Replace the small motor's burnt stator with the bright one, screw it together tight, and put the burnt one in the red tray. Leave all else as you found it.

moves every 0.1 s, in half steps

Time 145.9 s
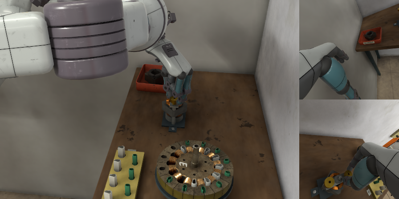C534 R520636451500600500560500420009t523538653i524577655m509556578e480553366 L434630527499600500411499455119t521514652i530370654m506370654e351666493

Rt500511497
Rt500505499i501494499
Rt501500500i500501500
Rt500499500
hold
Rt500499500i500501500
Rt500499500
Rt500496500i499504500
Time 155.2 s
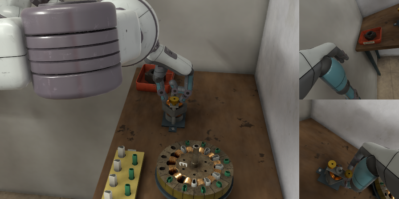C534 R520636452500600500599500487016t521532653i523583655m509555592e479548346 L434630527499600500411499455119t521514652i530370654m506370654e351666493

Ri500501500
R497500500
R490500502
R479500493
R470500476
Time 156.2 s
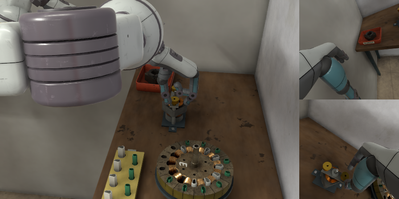C534 R523636449499600500599501487018t518530653i523583655m509555592e479549344 L434629526499600500411499455119t521514652i530370654m506370654e351666493

R513498547
R499498535t504504500i500501500
R455500520e500490520
R445502499t501503500
R481498473t499500500
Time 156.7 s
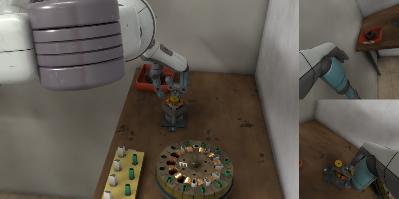C534 R517636456500600500599500487016t522533653i523584655m509555592e480548350 L434630527499600500411499455119t521514652i530370654m506370654e351666493

R498498456
R485502452i499498500
R500502460i499494499
R544500475i500492499
R552498501i500495499
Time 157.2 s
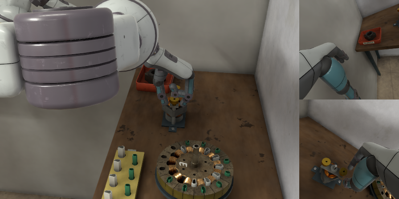C534 R522636447500600500599500487016t521533653i523583655m509555592e479548341 L434629526500600500411500455119t521514652i530370654m506370654e351666493

R520500528i500499500
R502502544i500501500
R515500545t504502500
R499500535
R455500523t503505499
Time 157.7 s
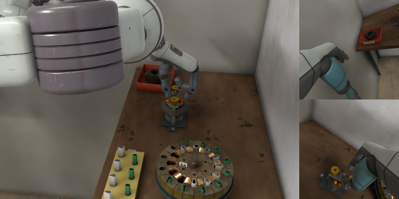C534 R522636456499600500599500487018t522531653i523584655m509555592e480549350 L434630527499600500411499455119t521514652i530370654m506370654e351666493

R445500499t501503499e499488496
R478498473t500501500
R500498458t499499500
R487502451
R501502459i499494499
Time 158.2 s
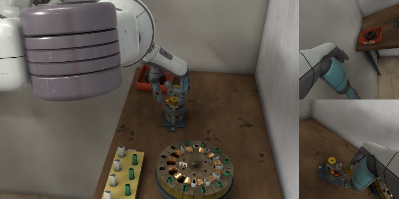C534 R516636449500600500599500487020t522532653i522591656m509555592e479547344 L435630527499600499411499455119t521514652i530370654m506370654e351666493

R544500473i500491499
R552498501
R520502528i500499500
R486502534i500501500
R479500521t503502500
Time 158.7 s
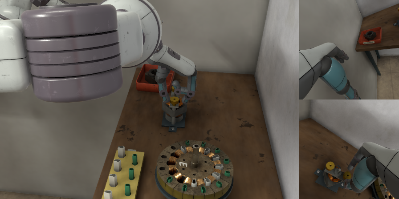C534 R521636452500600500599500487018t520531653i523583655m509555592e479548345 L434630527499600500411499455119t521514652i530370654m506370654e351666493

R487498507t503503500
R493500501t501501500
hold
hold
R500500500500494500500
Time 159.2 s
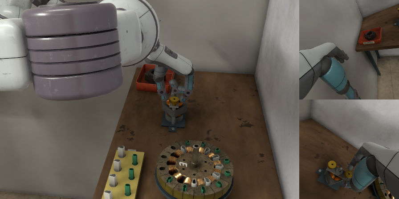C534 R520636452500600500599500487016t522532653i523583655m509555592e479548346 L434630527499600500411499455119t521514652i530370654m506370654e351666493

R500500500500470500500
R500500497500444500500
R501500496501428501500e489492431
R500500497501428501500
R501498499503454500500
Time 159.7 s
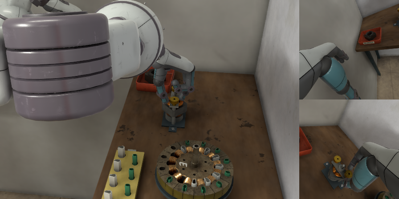C534 R520636452500600499593500536016t522532653i523583655m509555592e478547335 L434629526500600500411499455119t521514652i530370654m506370654e351666493

R500498500503482500500
hold
R501500501t500501500i500499500
R501500499500500500500t499504500i500496500
hold
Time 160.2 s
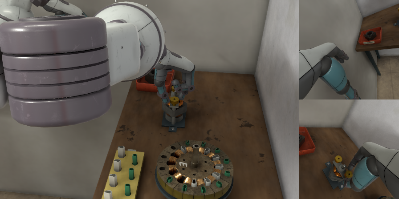C534 R520636452500600500592500540013t522534653i523581655m509555592e477547332 L434630527499600500411499455119t521514652i530370654m506370654e351666493

R500500500t499504500i500496500
Rt500504500i500496500
Ri500501500
Rt501500500i500499500
Rt502511497i502488497m500499498
Rt503523493i504476492m500499496
Rt504531488i506469487
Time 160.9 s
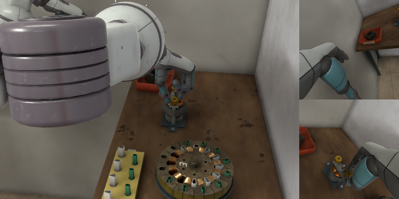C534 R520636452500600500592500539007t521539653i524577655m509554591e477547332 L434629527499600500411499455119t521514652i530370654m506370654e351666493

R500500500500504500500m500500496
R500500500500526500500t504531488i503470487m500500496
R497500506500550500500t506530489m500500496
R503500503499566499500t511528490i496472488m500500496
R501510493497570500500t505521492i505475490m500500496e509502565
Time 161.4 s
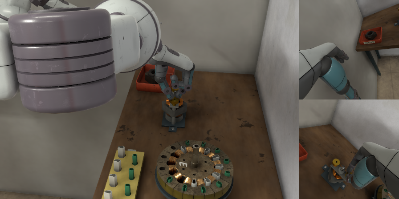C534 R520635453500600501599500511000t519548650i524572653m509554584e478548339 L434630527499600499411499455119t521514652i530370654m506370654e351666493

R500510492499570499500i505474489m500500496e508502569
R499510493497570500500t505521491m500500496e506506571
R497510497497570500500m500501497e505512572
R496510493496566501500
R494510492496544501500
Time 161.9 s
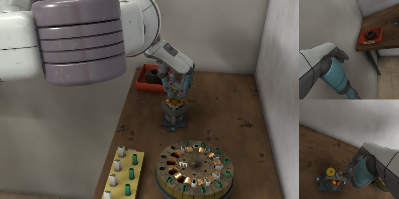C534 R521635453500600502588500453000t518548650i526571654m509555579e480549355 L434630527499600500411499455119t521514652i530370654m506370654e351666493

hold
hold
hold
R499498499500500500500
hold
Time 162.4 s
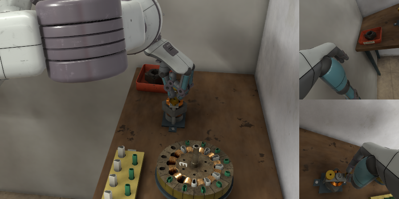C534 R521635453501600501585500447000t518548650i526571653m509555579e480549358 L434630527499600500411499455119t521514652i530370654m506370654e351666493

hold
hold
R499498499500500500500
hold
hold
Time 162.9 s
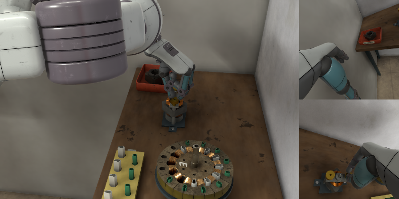C534 R521635453501600502585501447000t518548650i526571653m509555579e480549357 L434630527499600500411499455119t521514652i530370654m506370654e351666493

hold
R500500500500500500500
hold
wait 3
Rt506518493i503479490
Rt505507498i501491496m500500505
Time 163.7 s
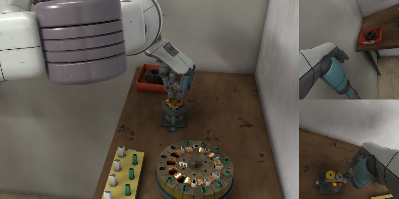C534 R521635453501600503585501447000t518548650i525570653m509555579e480550357 L434630527499600500411499455119t521514652i530370654m506370654e351666493

Rt504491502i498506501m500498509
Rt504485503i497513502m500498510
Rt504483503i497515502
Rt502486502m500499504
R500500500t500496501i499503500m500500503
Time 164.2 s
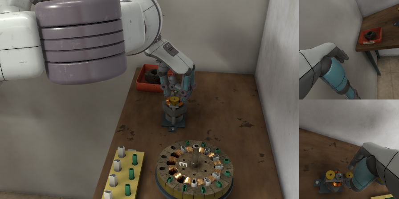C534 R521635453501600502585501447018t522531653i522585655m509553590e480550357 L434630527499600500411499455119t521514652i530370654m506370654e351666493

Rm500501502
R497496497t499502500i500499500
R494492494496502501500m500501501
R493478496494498503500t500499500i500501500
R494460497496490501500t500495500i499505500
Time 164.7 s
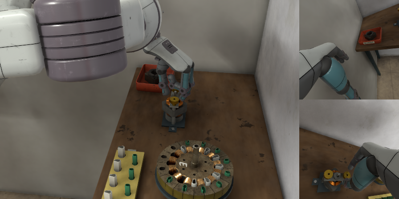C534 R520632452500600500585500448018t521531654i523585655m509554592e480548357 L434630527499600500411499455119t521514652i530370654m506370654e351666493

R496446493500482500500t500491500i499508500
R493440485500472500500t500489500i499511500
R487444473499466501500t500489500i499511500
R480452463499464501500t500489500i500511500
R473464451500464503500
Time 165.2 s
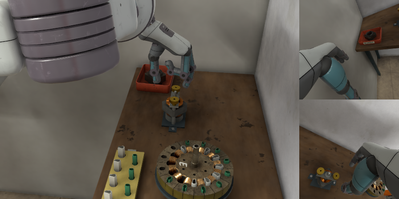C534 R517618446500600499596500472041t521516654i521601655m509554592e478540344 L434630527500600499411499455119t521514652i530370654m506370654e351666493

R465474441500464503500
R463480435501466501500
R464484434501466501500
R470488442500472503500e475496414
R478492459499480501500e478492439
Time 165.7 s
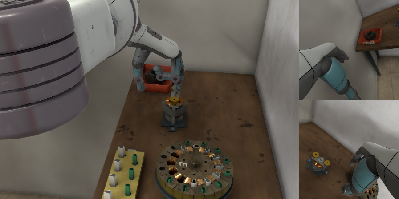C534 R508613431500600499600500500045t521513654i522603655m509554592e472539319 L434629526500600500411499455119t521514652i530370654m506370654e351666493

R487496479499488501500e488498469
Re496502487
hold
hold
hold
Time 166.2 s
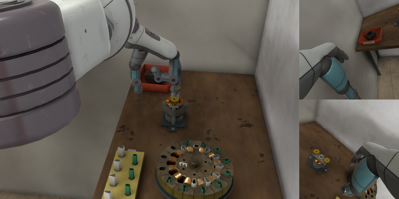C534 R507613429499600498600501504045t521513654i522603655m509554592e471538315 L434630527499600500411499455119t521514652i530370654m506370654e351666493

hold
hold
hold
hold
hold
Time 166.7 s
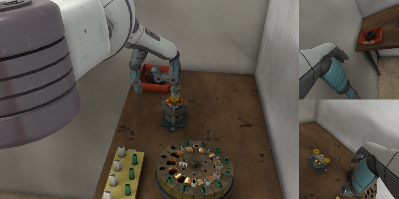C534 R507613429499600498600501504045t521513654i522603655m509554592e471538315 L434630527499600500411499455119t521514652i530370654m506370654e351666493

hold
hold
hold
hold
hold
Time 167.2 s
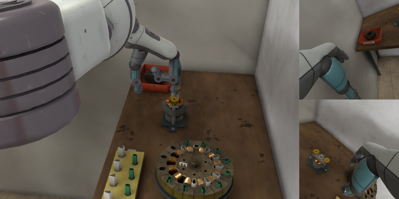C534 R507613429499600498600501504045t521513654i522603655m509554592e471538315 L434629527499600500411499455119t521514652i530370654m506370654e351666493

done
